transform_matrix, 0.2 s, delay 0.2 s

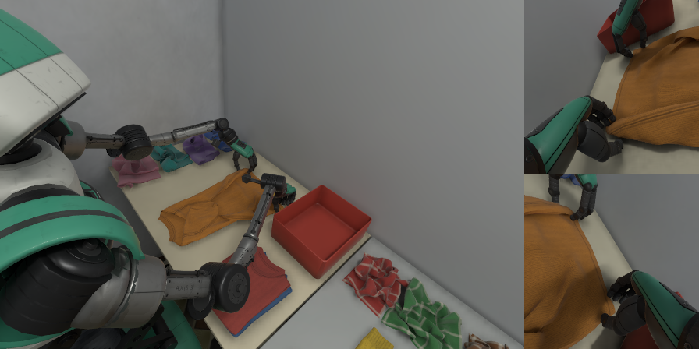R 642 -83 16, 5 -10 -99, 90 43 0, 31, tips 15 24 125, 21 70 125, 4 69 126, -12 70 122, -27 72 110. L 672 169 16, 2 -3 -100, -57 82 -3, 34, tips 15 -22 124, 21 -71 125, 4 -71 126, -13 -72 122, -28 -73 109. Base. Camera 110 -499 707, 55 54 -63, 74 -67 8
right matrix: -0.424 0.904 0.048 0.642 0.899 0.427 -0.097 -0.083 -0.109 0.002 -0.994 0.016; gripper: 0.031; thumb: 0.015 0.024 0.125; index: 0.021 0.070 0.125; middle: 0.004 0.069 0.126; ring: -0.012 0.070 0.122; little: -0.027 0.072 0.110
left matrix: -0.823 -0.568 0.019 0.672 -0.568 0.822 -0.028 0.169 0.000 -0.034 -0.999 0.016; gripper: 0.034; thumb: 0.015 -0.022 0.124; index: 0.021 -0.071 0.125; middle: 0.004 -0.071 0.126; ring: -0.013 -0.072 0.122; little: -0.028 -0.073 0.109
base: 0.000 0.000 0.000

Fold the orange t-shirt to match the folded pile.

right matrix: -0.424 0.904 0.046 0.642 0.899 0.427 -0.098 -0.084 -0.109 0.000 -0.994 0.013; index: 0.022 0.070 0.126; middle: 0.004 0.069 0.125; little: -0.027 0.071 0.110
left matrix: -0.823 -0.568 0.018 0.673 -0.568 0.823 -0.028 0.169 0.001 -0.033 -0.999 0.012
